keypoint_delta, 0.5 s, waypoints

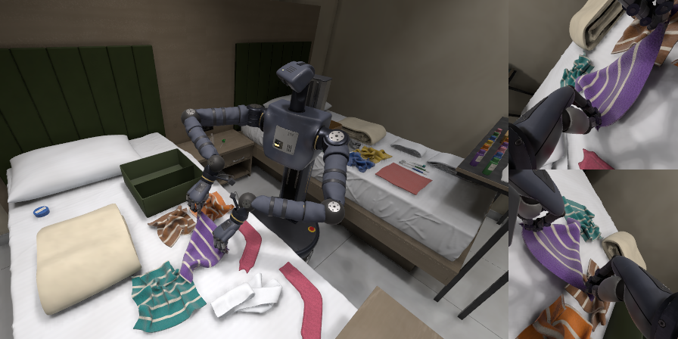R -191 752 770, -15 99 9, -50 0 -87, 0, tips 15 43 125, 22 52 126, 5 50 127, -12 47 122, -28 49 109. L -69 808 626, 5 99 -9, 88 0 48, 0, tips 17 -40 125, 22 -52 126, 7 -50 126, -13 -47 122, -28 -49 109. Base. Camera 1437, 4 56 83, 100 -7 0

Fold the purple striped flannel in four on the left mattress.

R500470480500500500500500500t506541475i496476488m500486492r500501500l500501500 L500450480500500500500500500t503457474i497526487m498511493r500499500l500500500 B501500500
